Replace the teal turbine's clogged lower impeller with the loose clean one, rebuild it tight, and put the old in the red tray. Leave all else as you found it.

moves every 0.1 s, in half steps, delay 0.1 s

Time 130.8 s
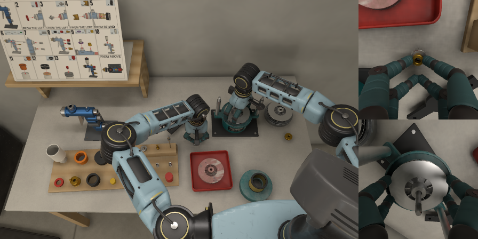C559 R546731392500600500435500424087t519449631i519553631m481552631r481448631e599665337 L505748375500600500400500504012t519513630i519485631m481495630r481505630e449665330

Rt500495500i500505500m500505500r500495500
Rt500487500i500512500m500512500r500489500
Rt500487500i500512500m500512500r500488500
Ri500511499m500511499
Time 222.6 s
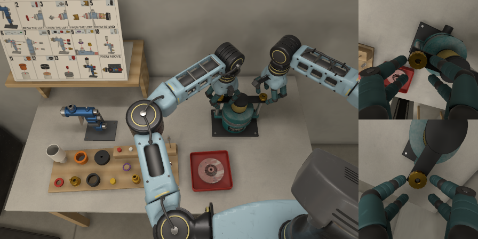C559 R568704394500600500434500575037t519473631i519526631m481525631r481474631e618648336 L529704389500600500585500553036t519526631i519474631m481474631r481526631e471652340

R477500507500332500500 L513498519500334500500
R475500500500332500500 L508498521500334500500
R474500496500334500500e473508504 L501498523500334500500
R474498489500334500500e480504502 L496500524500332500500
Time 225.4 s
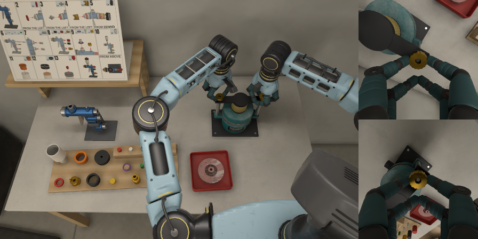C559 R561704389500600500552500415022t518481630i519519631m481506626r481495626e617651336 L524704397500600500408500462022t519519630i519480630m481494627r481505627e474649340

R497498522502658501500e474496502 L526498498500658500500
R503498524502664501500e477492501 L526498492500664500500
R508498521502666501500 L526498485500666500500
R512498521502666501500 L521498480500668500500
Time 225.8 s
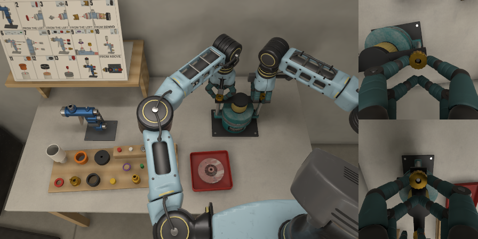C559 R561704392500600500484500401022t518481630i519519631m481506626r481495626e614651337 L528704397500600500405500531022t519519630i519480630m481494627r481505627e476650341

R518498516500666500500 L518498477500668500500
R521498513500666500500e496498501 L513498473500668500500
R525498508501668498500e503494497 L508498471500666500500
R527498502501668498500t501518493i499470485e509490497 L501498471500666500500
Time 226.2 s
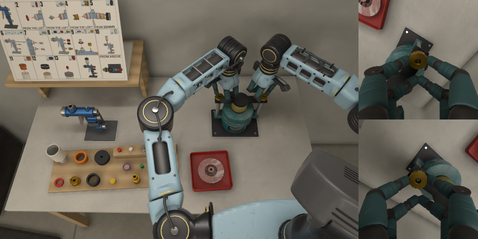C559 R563704396500600499409499459022t518481630i519519631m481506626r481495626e613650337 L531705394500600500475500597022t519519630i519480630m481494627r481505627e475651341

R527498496501668498500e513492498 L495498471500666500500
R524498491500666500500e520492496 L490498473500668500500
R524498485502666501500e527492496 L485498476500668500500
R520498479502668501500e527490496 L479498480500668500500
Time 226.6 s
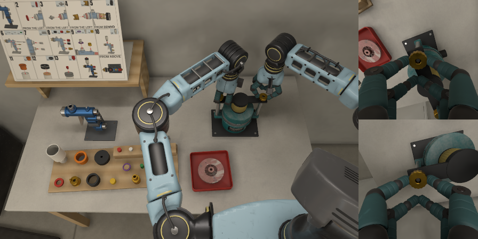C559 R567704396500600500406500534022t519481630i519519631m481506626r481495626e616649336 L531705391500600500549500587022t519519630i519480630m481494627r481505627e472652340

R516498476500668500500e525488494 L475498486500666500500
R511498474500668500500i499470485e521488494 L473498491500666500500
R505498472500668500500i499470485e517486493 L474498496500668500500
R499498472500668500500i499470485e513486494 L474498502500668500500
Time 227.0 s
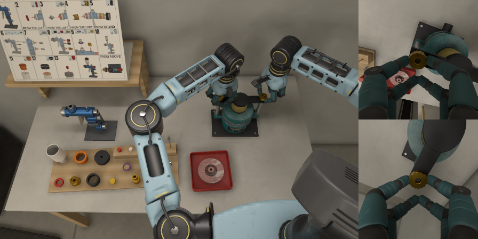C559 R570704393500600500467500594022t519481630i519519631m481506626r481495626e620647335 L527705388500600500599500517022t519518630i519480630m481494627r481505627e468653339

R494498473500668500500i499470485e506486496 L474498508500668500500
R487498475500668500500i499470485e499484496 L479498514500668500500
R482498477499668502500i499470485e494486498 L482498517500668500500
R478498482499668502500i499470485e488484498 L487498521500666500500
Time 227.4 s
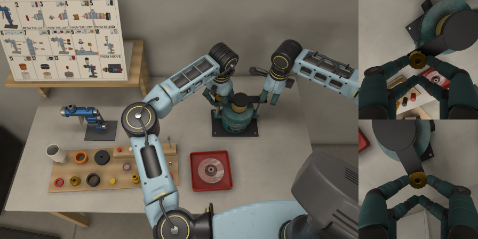C559 R569704388500600500562500579022t519481630i519519631m481506626r481495626e622644334 L523705390500600500567500426022t519518630i519480630m481494627r481505627e466654339

R477498486500666500500i499470485e481484500 L492498523500666500500
R475498492500666500500i499470485e474486502 L498498525500666500500
R476498496502650501500t500514496i499476490m500489495r500510495e472486503 L503498522500652500500t500485495i500522491m500512494r500488494
R488498498502570501500t500505498i500492497m500496498r500504498 L503498509500570500500t500495499i500508498m500504498r500496498
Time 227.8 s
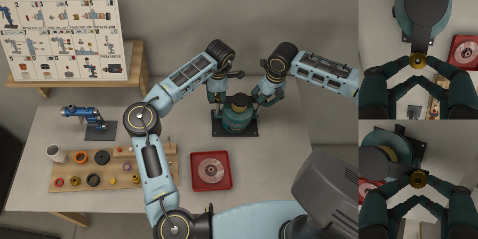C559 R566704387500600500599500513022t519481630i519519631m481506626r481495626e621642334 L522705393500600499497499400022t519519630i519480630m481494627r481505627e468654339

R504498499500474500500t500499500i500501500m500501500r500499500 L500498494502474501500t500501500i500499500m500499500r500501500
R517498499500396500500t500497500i500503500m500503500r500497500 L500498481502394501500t500503500i500497500m500497500r500503500
R525498502500354500500t500495500i500504500m500505500r500495500e518518502 L500498475502354501500t500504499i500495500m500495500r500505500
R525500506500340500500t500493500i500505499m500513502r500486502e516518501 L504500474500340500500t500507500i500492500m500486502r500514502
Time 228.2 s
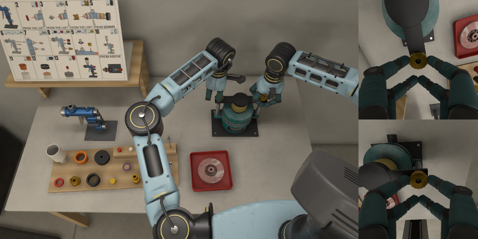C559 R565704387500600500600500510028t519478631i519523631m481508627r481493627e621642334 L522704393500600500494500400028t519522631i519478631m481492627r481508627e467654339

R522500511500334500500t500494501i500504500m500514504r500485504e508516503 L511500474501336498500t500507500i500494500m500485503r500515503
R518500516500334500500t500499501i500502500m500513504r500487504e501518504 L514500475501334498500t500502500i500499500m500487503r500513503
R515500520500332500500t500501500r500491502e496522507 L520498479500332500500t500499500m500492502r500508502
R510498522500332500500m500505501r500495501e489520507 L522498484500332500500r500505501
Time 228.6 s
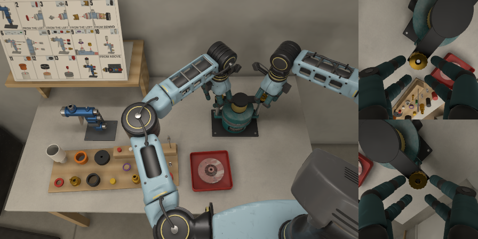C559 R568705388500600500565500576038t519472631i519526631m481521630r481480630e622644334 L523705390500600500564500423040t519528631i519472631m481479630r481521630e466654339

R505498523500332500500e482520509 L525498489500332500500
R499500523500332500500r500498501e476518509 L527498496500332500500m500498500
R493498521500334500500m500501500 L527498502500332500500
R486500518500332500500 L525498508500332500500e531490508
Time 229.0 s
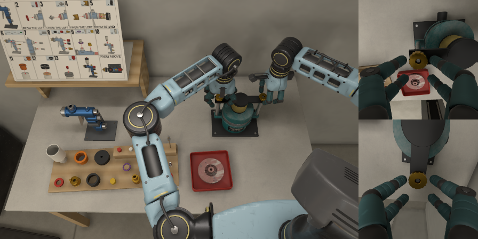C559 R570704392500600500482500598036t519474631i519526631m481525631r481475631e621647335 L526705388500600500600500501036t519526631i519474631m481475631r481525631e468653339

R482500515500332500500 L522500511500332500500e533490509
R479500512501332498500 L518500516500334500500
R475498506500332500500 L513500519500334500500
R475498500500334500500e468512506 L508498521500334500500
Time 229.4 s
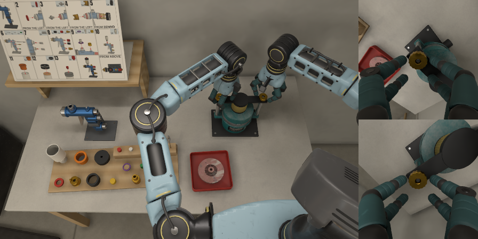C559 R567705396500600500408500539036t519474631i519526631m481526631r481474631e615650336 L530705391500600500553500585036t519526631i519474631m481474631r481525631e473652340

R474498496500334500500e477504501 L501498523502332501500
R476500490500334500500e480504502 L497498522502332501500
R478500484500332500500e487504502 L491498522502332501500
R482498479500332500500e498504499 L486498518500332500500
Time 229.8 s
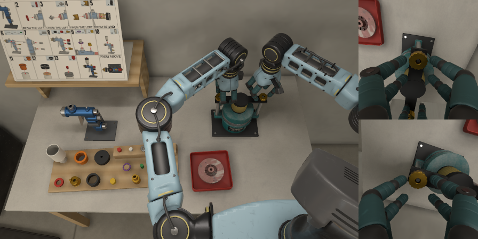C559 R563704395500600500412500453036t519474631i519526631m481526631r481474631e613650337 L531705394500600500468500595036t519526631i519474631m481474631r481525631e476651341

R485498476500332500500e504508499 L482498515500332500500
R492498474500332500500e511506499 L478498510500334500500
R496498473500342500500t500505500i500494500m500494500r500507500e515508499 L477498505500342500500t500495500i500505500m500505500r500495500
R499498479500382500500t500503500i500497499m500498499r500503499e511504499 L482498503500382500500t500489500i500511500m500511500r500489500
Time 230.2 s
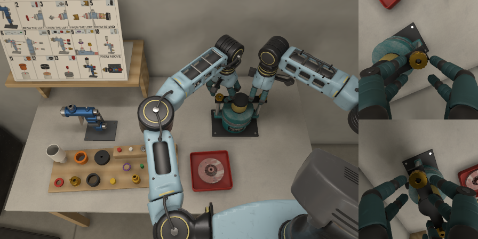C559 R561704392500600500481500402036t519474631i519526631m481526631r481474631e614651337 L528704397500600500406500535036t519526631i519474631m481474631r481525631e475650341

R499498485500430500500t500507498i500488497m500488497r500513496 L489500501500430500500t500498500i500503500m500503500r500497500
Rt500504500i500495500m500496500r500506500 Lt500493498i500512497m500512497r500488497
R501500496i500500501r500504501 Lt500487494i500521491m500519491r500481491
Rt500498501i500502501m500499502r500501502 Lt500482492i500527487m500525488r500475488
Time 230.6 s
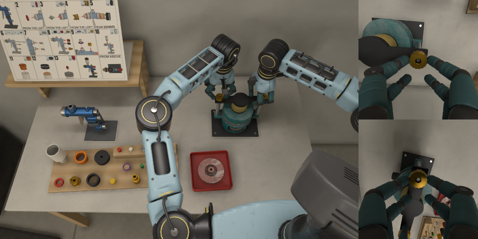C559 R560704390500600500520500402026t519479630i519521630m481518629r481483629e615651337 L526705398500600500400500496026t519521631i519479631m481481630r481518630e475650340

Ri500502500m500497501r500502501 Lt500483493i500526488m500518491r500482491
Lt500481493i500528487m500513494r500487494
Rt500508498i500487497m500491497r500511496
Rt500516494i500476491m500481491r500520490
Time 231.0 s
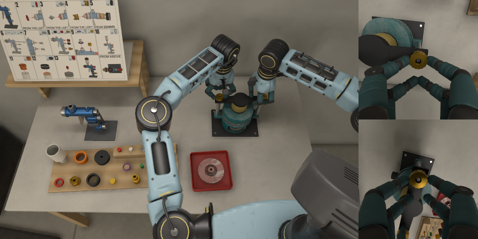C559 R560705390500600500522500402029t519477631i519523631m481516631r481484631e615651337 L526705398500600500400500495022t519519630i519481630m481494625r481505625e475650340

Rt500520492i500470486m500475486r500526485
Rm500481489r500519489
Rt500519493i500471486m500484491
hold
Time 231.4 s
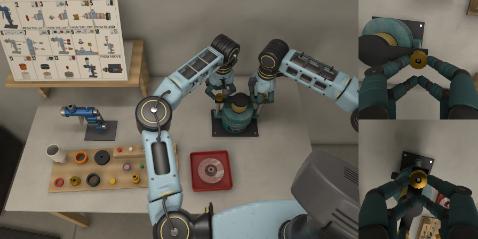C559 R560705390500600500521500402022t519481630i519520631m481506627r481496626e615651337 L526705398500600500400500495022t519519630i519481630m481494626r481505626e475650340

hold
R501498504500544500500t500526488i500461477m500475483r500525483 L508498496500548500500t500474488i500538478m500522486r500478485
R503498511500588500500t500527487i500459475m500473481r500527481 L516498495500596500500t500473487i500540476m500524484r500476483
R504498518500626500500t500527486i500459474r500527480e481498500 L522498490500638500500i500540475m500524483
R506498519502644501500m500472480e483496501 L524496485500654500500m500524483r500476483
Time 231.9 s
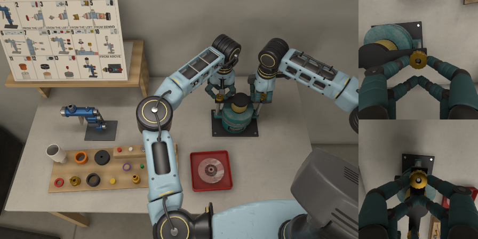C559 R560705392500600499488499401022t518482630i519519631m481506627r481497626e614652337 L528705398500600500405500531022t519519630i519481630m481495626r481505626e476650341

R511498518502650501500e485494501 L521496480500660500500
R514496515502652501500e489496503 L518496477500662500500
R519496513500652500500e494496500 L513496473500664500500
R520496509501650498500e499498497 L508496471500664500500
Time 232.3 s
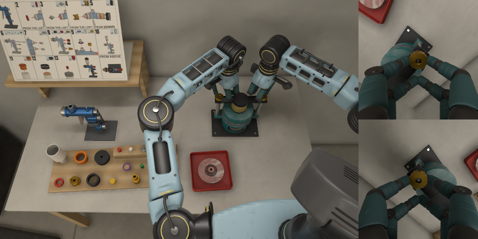C559 R562705395500600500420499439022t518482630i519519631m481506627r481497626e613650337 L531705395500600500461500592021t519519630i519481630m481495626r481505626e476651341

R522496503501650498500e505498497 L501496471502664501500
R523496499501652498500e509496497 L495496471500664500500
R523496495500652500500e516496497 L490496473500664500500
R522496490500652500500e518492496 L485496474500664500500
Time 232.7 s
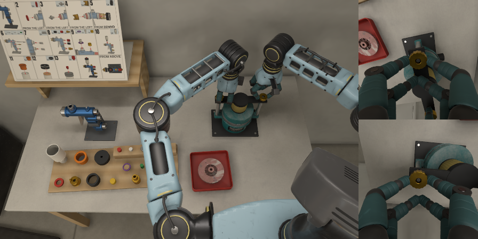C559 R566705396500600500401500515022t518482630i519519631m481506627r481497626e615650336 L531705391500600500545500589022t519519630i519481630m481495626r481505626e473652340

R521496486500652500500e520490496 L480496479500664500500
R518496483501652498500e521490494 L478496484500660500500
R513496479500652500500e521488494 L478496489500640500500
R510496476500648500500 L482496492500616500500
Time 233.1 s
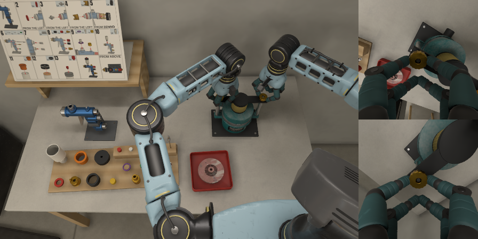C559 R569705394500600500434500575022t518482630i519519631m481506627r481497626e618648336 L528705389500600500594500534021t519519630i519481630m481495626r481505626e469652339

R507496479500632500500 L484496497500596500500
R502496480500612500500 L486496498500588500500
R499496483500596500500 L485496499500584500500
R499496485500586500500e503492497 L487496502501584498500
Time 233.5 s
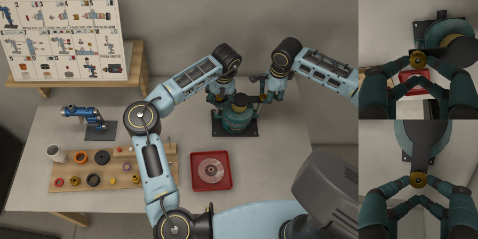C559 R570705391500600500497500600022t518482630i519519631m481506627r481497626e621647335 L526705388500600499598500482022t519519630i519481630m481495626r481505626e467653339

R496496486500584500500e501490496 L487496502501582498500
R494496485500582500500e499490497 L488496504501582498500
R494496487502582501500e499490497 L490496505502582501500
R494496487502582501500e498492499 L489496507502582501500
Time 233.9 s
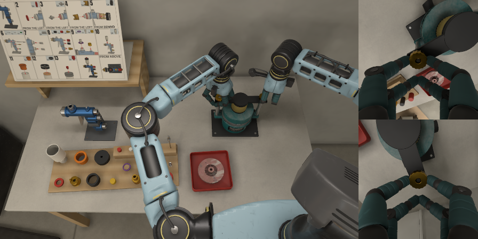C559 R569705389501600500545500589022t518481630i519519631m481506627r481497626e623645334 L523705389500600499578500437022t519519630i519481630m481495626r481505626e466654339

R491496489502582501500e496492499 L491496508502582501500
R491496489499584502500e494492500 L493496508500582500500
R489496490499584502500 L494496511500582500500
R488496492500584500500 L494496511500582500500
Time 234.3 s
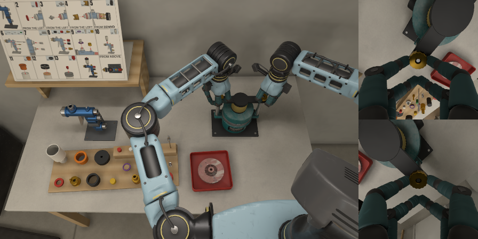C559 R568705388500600500575500566022t518482630i519519631m481506627r481497626e623644334 L522705391499600500549500413022t519519630i519481630m481495626r481505626e466654339

R488496492502582501500 L496496511501584498500
R487496494502580501500 L499496510501580498500
R491496495502566501500 L499496508501560498500
R493496496500552500500
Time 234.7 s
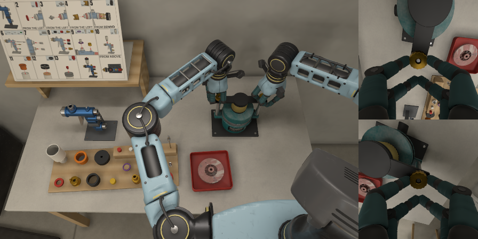C559 R566705387500600500597500525022t518482630i519519631m481506627r481497626e621643334 L522705393500600500505500400022t520519630i519481630m481495626r481505626e467654339

R501498496500492500500 L501498496500494500500
hold
hold
Rt501526487i499458473
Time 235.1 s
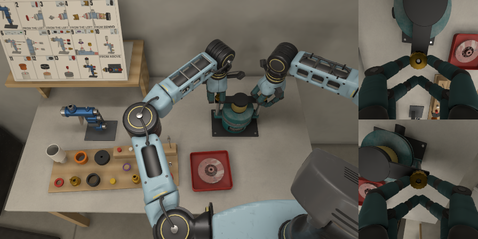C559 R566705387500600500596500527021t518482630i519519631m481506627r481497626e621643334 L522705393500600500507500400022t520519630i519481630m481495626r481505626e467654339

hold
R501498498500504500500
R497498497502526501500 Li501540474
R493496496502550501500e492492499
